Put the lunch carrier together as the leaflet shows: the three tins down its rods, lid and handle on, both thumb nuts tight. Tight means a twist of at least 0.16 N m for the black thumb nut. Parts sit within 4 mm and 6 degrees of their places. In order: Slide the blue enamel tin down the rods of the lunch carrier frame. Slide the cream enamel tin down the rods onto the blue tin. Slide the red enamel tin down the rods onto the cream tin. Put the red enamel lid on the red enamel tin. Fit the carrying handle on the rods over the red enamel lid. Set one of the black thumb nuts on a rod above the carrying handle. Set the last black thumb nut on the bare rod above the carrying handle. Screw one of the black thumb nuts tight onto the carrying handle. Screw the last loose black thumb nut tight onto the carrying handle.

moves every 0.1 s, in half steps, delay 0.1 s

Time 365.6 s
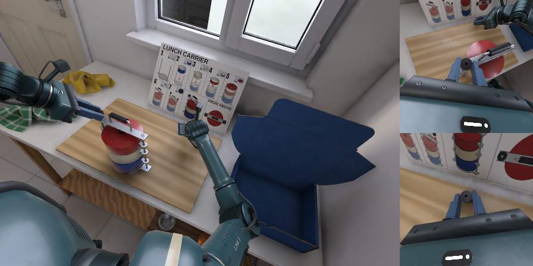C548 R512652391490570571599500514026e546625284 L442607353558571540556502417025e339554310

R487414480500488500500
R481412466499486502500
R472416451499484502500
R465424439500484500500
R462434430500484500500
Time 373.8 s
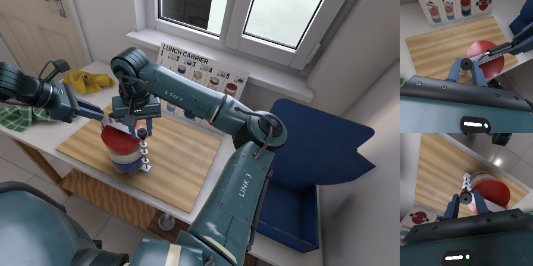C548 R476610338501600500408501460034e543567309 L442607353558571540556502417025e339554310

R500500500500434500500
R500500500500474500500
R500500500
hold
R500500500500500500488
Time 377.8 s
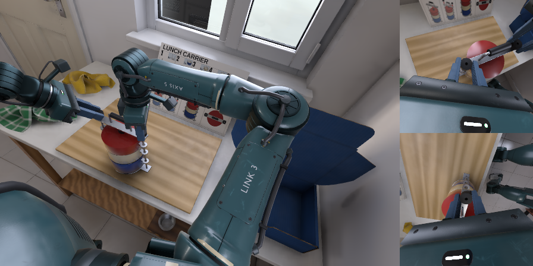C548 R476610338501600500506500400026e542551306 L442607353558571540556502417025e339554310

hold
R499500502500492500510
R501498503500478500507
R499498502500444500500
R500500500500410500500
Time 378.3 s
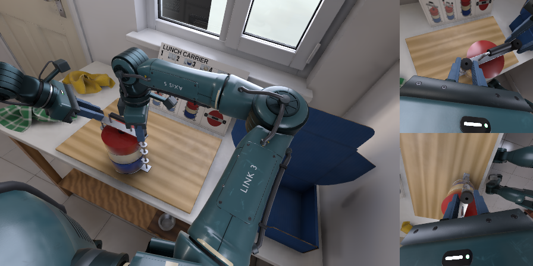C548 R476610338501600500512500401033e542551306 L442607353558571540556502417025e339554310

R500500500500396500500
R501500498500396500500
R500500500500396500500
R500500500498396499500
R500500500498394499500
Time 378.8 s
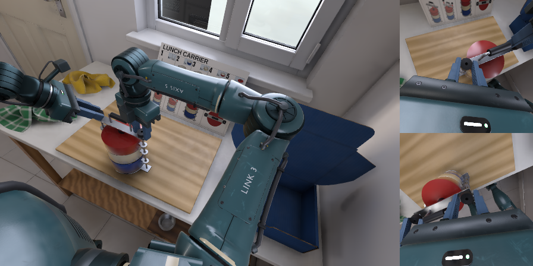C548 R476610338501600500586499450033e543556307 L442607353558571540556502417025e339554310

R500500500500394500500
R500500500500396500500e502508501
R500500500497396501500
R500500500497394501500
R500502500500394500500
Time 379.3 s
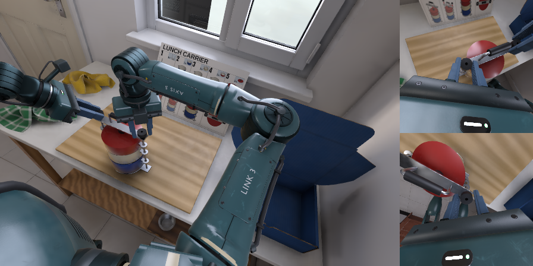C548 R476610338501600500589499545033e543559308 L442607353558571540556502417025e339554310

R500500500500396500500
R500500500500396500500
R500500500500396500500
R500500500498396499500e499504502
R500500500498394499500
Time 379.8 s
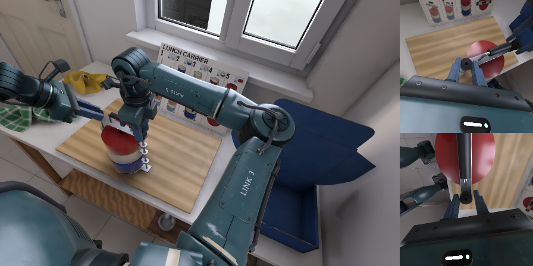C548 R476610338501600501510499599033e543563308 L442607353558571540556502417025e339554310

R500500500500394500500
R500502500500396500500
R500500500498396499500
R500500500498394499500
R500500500498394499500
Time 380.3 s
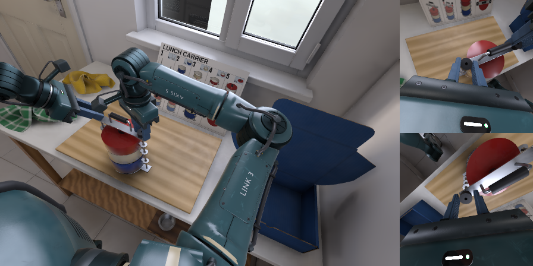C548 R476610338501600501422501562033e543565309 L442607353558571540556502417025e339554310

R500500500498396499500
R500500500497396501500
R500500500499394502500e500502500
R500500500500402500500
R500500500500440500500
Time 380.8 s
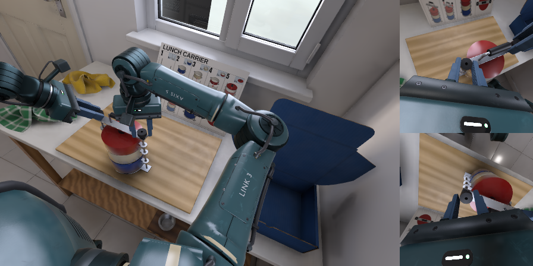C548 R476610338501600500405501468033e543567309 L442607353558571540556502417025e339554310

R500500500500480500500
R500500500
R500500500500500500500
hold
hold
R500498500500508500488
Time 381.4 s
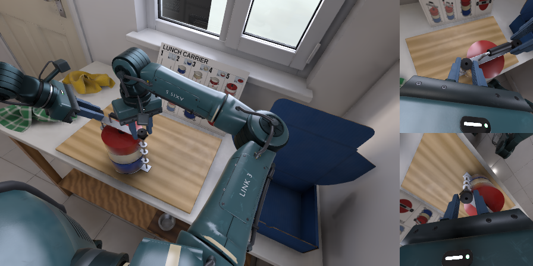C548 R476610338501600500417501444033e543567309 L442607353558571540556502417025e339554310

R500498500500522500500
R500498500500556500500
R499498502500590500500
R499498502501606498500
R500498500503610499493
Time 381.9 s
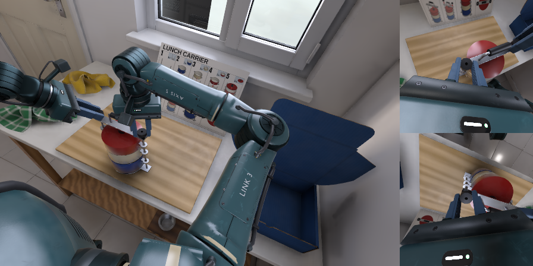C548 R476610338501600500400501491026e543567309 L442607353558571540556502417025e339554310

R498498499502610501504
R498498499502610501500e502486497
R499498502502610501500
R499498502502610501500
R499498502502608501500
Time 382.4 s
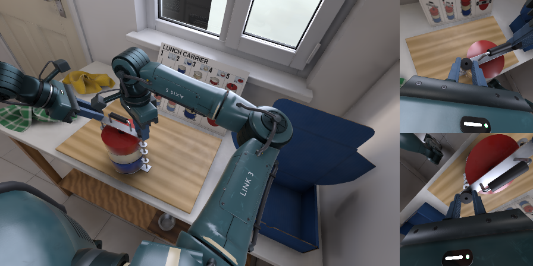C548 R476610338501600500442501582026e543564308 L442607353558571540556502417025e339554310

R497498501502608501500
R497498501503610499500
R499500502503610499500e499482497
R499500502503610499500
R499500502503610499500
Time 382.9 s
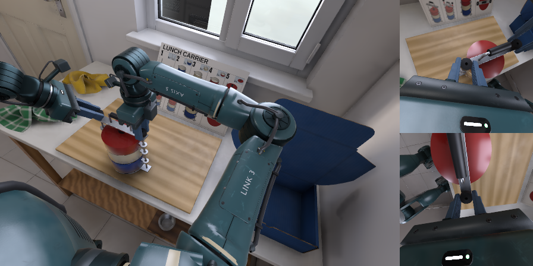C548 R476610338501600500541500591026e543561308 L442607353558571540556502417025e339554310

R499500502503610499500
R499500502503608499500
R499500502503608499500
R499500502503610499500
R499500502503610499500e498480496
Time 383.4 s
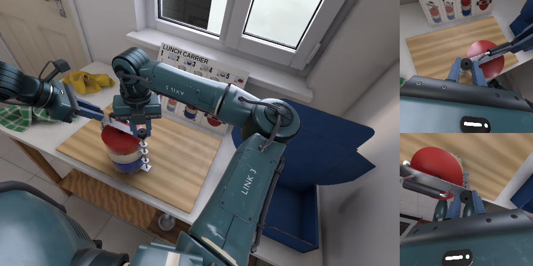C548 R476610338501600500599499512026e543559307 L442607353558571540556502417025e339554310

R499500502501610498500
R499500502500610500500
R499500502502610501500
R499500502503610499500
R499500502501606498500
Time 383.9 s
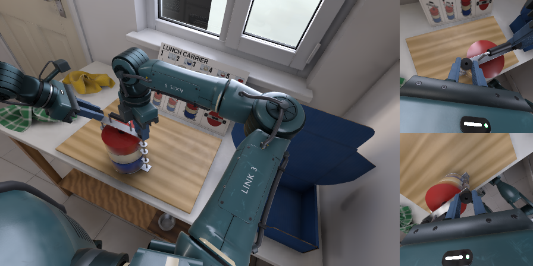C548 R476610338501600500560499420026e543554306 L442607353558571540556502417025e339554310

R500500500502600501500e497478493
R500500500502586501500
R500500500500552500500
hold
hold
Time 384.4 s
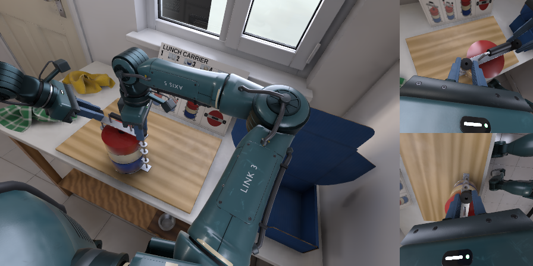C548 R476610338501600500493500400026e542550305 L442607353558571540556502417025e339554310

hold
R500498500501492498510
R500498500500478500507
R500498500500446500500
R500500500500414500500
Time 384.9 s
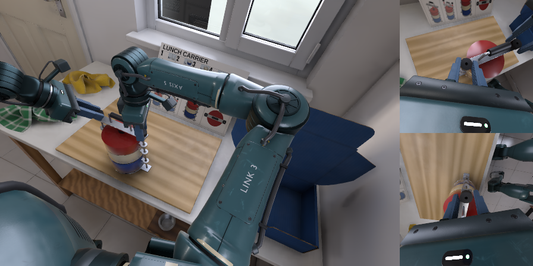C548 R476610338501600500506500400033e542550305 L442607353558571540556502417025e339554310

R500500500500398500500
R500500500498396499500
R500500500498394499500
R500500500500394500500
R501500498500396500500
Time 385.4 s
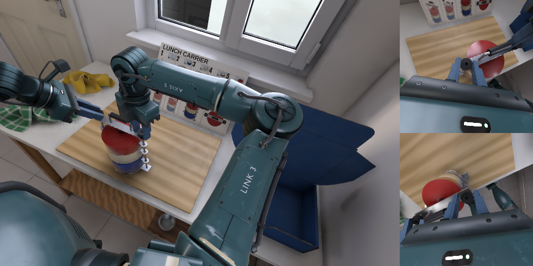C548 R476610338501600500585499448033e543555307 L442607353558571540556502417025e339554310

R500500500500396500500
R500500500498394499500
R500500500498394499500e502508501
R500500500499396502500
R500500500499396502500
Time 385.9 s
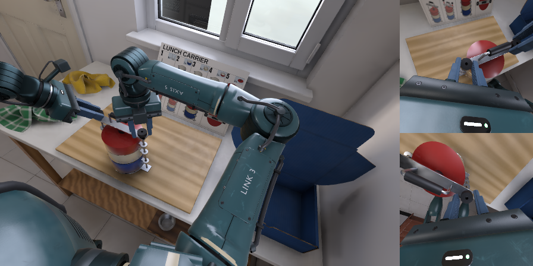C548 R476610338501600500590499543033e543559307 L442607353558571540556502417025e339554310

R500502500498396499500
R500500500498394499500
R500500500500394500500
R500500500500396500500
R500500500498396499500e499504502
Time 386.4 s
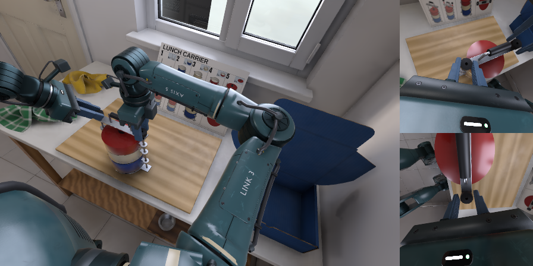C548 R476610338501600501512499599033e543562308 L442607353557571540556502417025e339554310

R500500500498394499500
R500500500500394500500
R500500500499396502500
R500500500498396499500
R500500500498396499500
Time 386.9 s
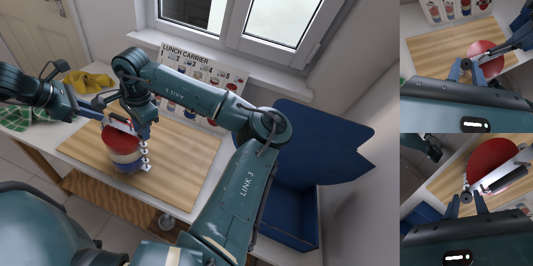C548 R476610338501600500424500565033e543565309 L442607353558571540556502417025e339554310

R500500500500396500500
R500500500500394500500
R500500500498394499500e500500500
R500500500498402499500
R500500500500440500500
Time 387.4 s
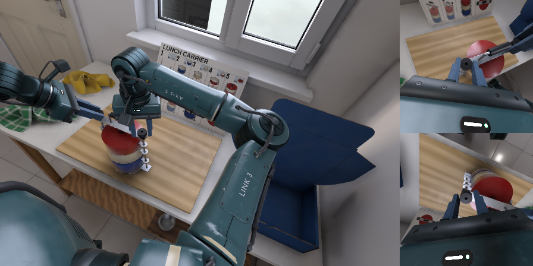C548 R476610338501600500404501471033e543567309 L442607353558571540556502417025e339554310

R500500500500478500500
R500500500
hold
R500500500500502500488
R500500500500508500500
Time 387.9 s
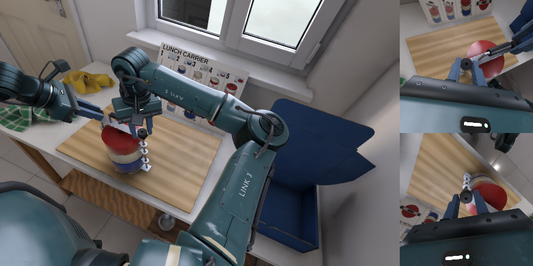C548 R476610338501600501411501454033e543567309 L442607353558571540556502417025e339554310

R500500500500522500500
R498500499500558500500
R498500499500592500500
R498500499502606501492
R500500500502608501500
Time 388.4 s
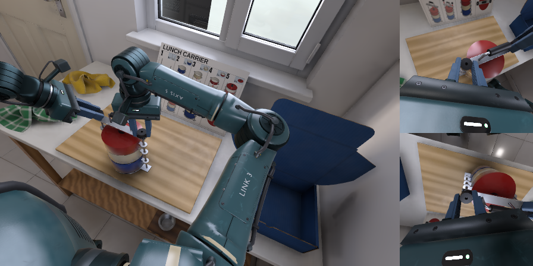C548 R476610338501600500400501505027e543566309 L442607353557571540556502417025e339554310

R500500500502608501500
R500500500502610501500
R500500500502610501500e502486497
R499500502502610501500
R499500502503608499500
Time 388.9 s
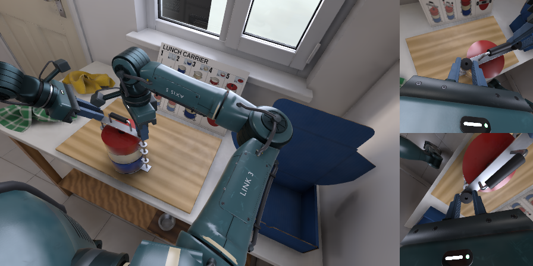C548 R476610338501600500453501588027e543564308 L442607353558571540556502417025e339554310

R499500502503608499500
R499500502503610499500
R499500502503610499500
R499500502503610499500e499484497
R499500502503610499500
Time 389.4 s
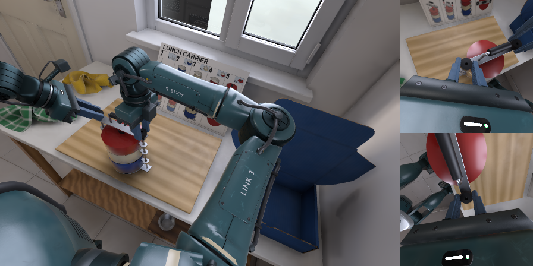C548 R476610338501600499552500585027e543562308 L442607353557571540556502417025e339554310

R499500502503610499500
R499500502503608499500
R499500502503608499500
R500500500503610499500
R500500500501610498500e495478497
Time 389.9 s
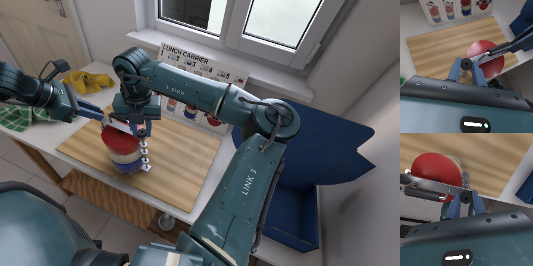C548 R476610338500600500600500499027e543559307 L442607353557571540556502417025e339554310

R500500500501610498500
R500500500501610498500
R500500500501608498500
R500502500501608498500
R500502500501604498500
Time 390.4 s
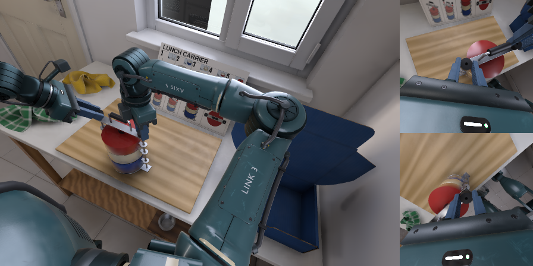C548 R476610338501600500550500413027e543554306 L442607353557571540556502417025e339554310

R500502500500582500500
R500500500500554500500
R500500500500526500500
R500500500500508500500
hold
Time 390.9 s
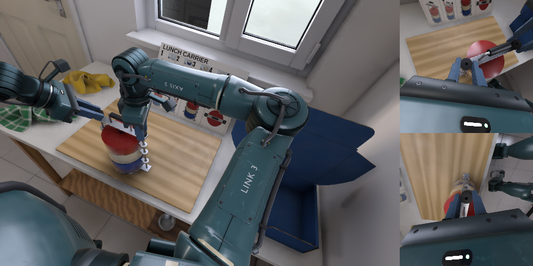C548 R476610338501600500497500400027e543552306 L442607353558571540556502417025e339554310

hold
R500500500500492500510
R500500500500478500506
R500500500500446500500
R500500500500412500500
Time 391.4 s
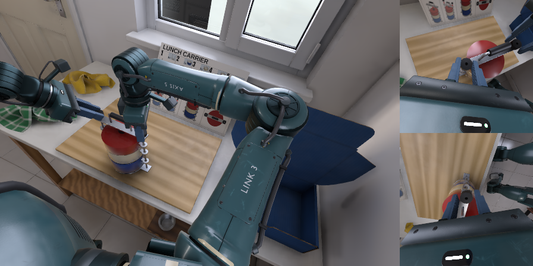C548 R476610338501600500510500401033e543552306 L442607353558571540556502417025e339554310

R500502500498398499500
R500500500498396499500e501508503
R500500500500394500500
R500500500500394500500
R500500500498396499500
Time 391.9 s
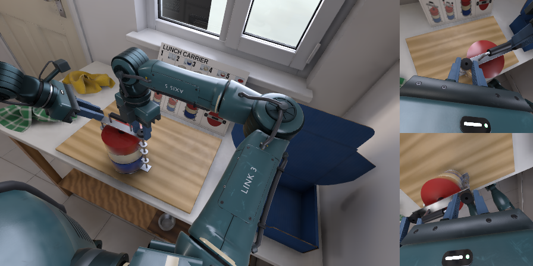C548 R476610338501600500588499452033e543555307 L442607353558571540556502417025e339554310

R500500500498396499500
R500500500499396502500
R500500500499394502500
R500500500500394500500
R500500500500396500500
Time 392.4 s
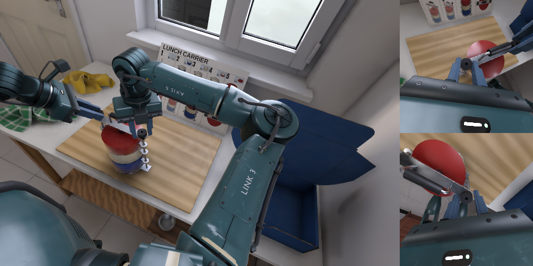C548 R476610338501600500588499548033e543560308 L442607353558571540556502417025e339554310

R498500499498396499500e499504502
R500500500498396499500
R500500500500394500500
R500502500500394500500
R500500500500396500500
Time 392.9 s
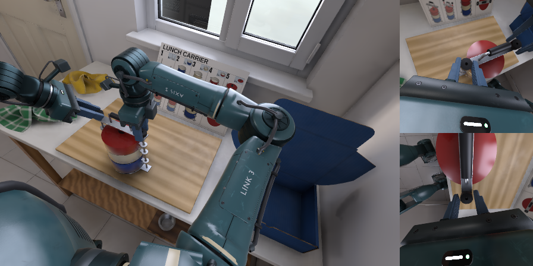C548 R476610338501600501508499600033e543562308 L442607353557571540556502417025e339554310

R500500500498396499500
R500500500498394499500
R500500500498394499500
R500500500497396501500
R500500500499396502500
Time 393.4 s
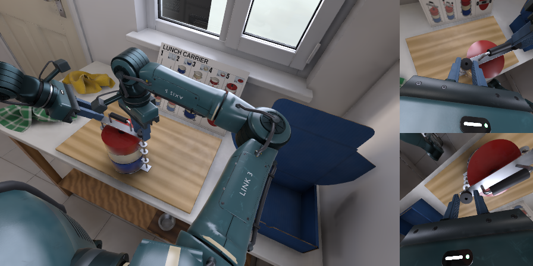C548 R476610338501600500420501561033e543565309 L442607353558571540556502417025e339554310

R500500500500396500500e500502500
R500500500498394499500
R500500500498394499500
R500500500500402500500
R500500500500440500500
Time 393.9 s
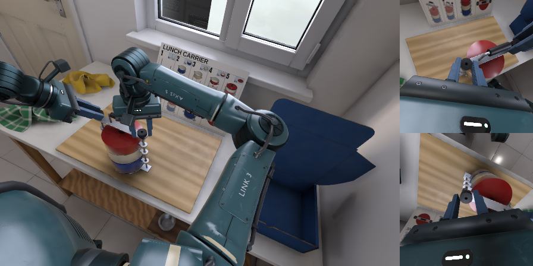C548 R476610338501600500406501467033e543567309 L442607353558571540556502417025e339554310

R500500500500480500500
hold
R500500500500500500500
hold
R500500500500502500489
R500500500500508500500
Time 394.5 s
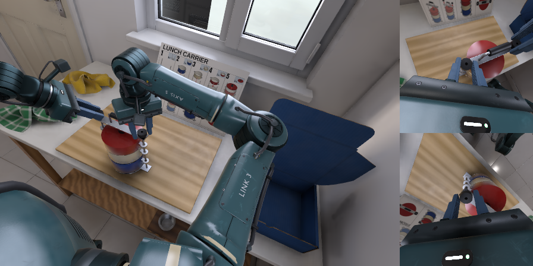C548 R476610338501600500413501450032e543568309 L442607353558571540556502417025e339554310

R500498500500522500500
R500498500500556500492
R500498500502590501500
R500498500502606501500e498486499
R498498499500610500504
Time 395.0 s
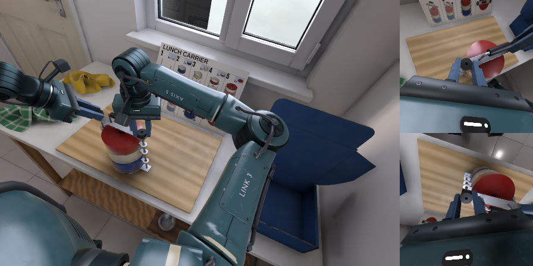C548 R476610338501600500400501499026e543567309 L442607353557571540556502417025e339554310

R498500499500610500500
R500500500503608499500
R500500500503608499500
R499500502500610500500
R499500502500610500500
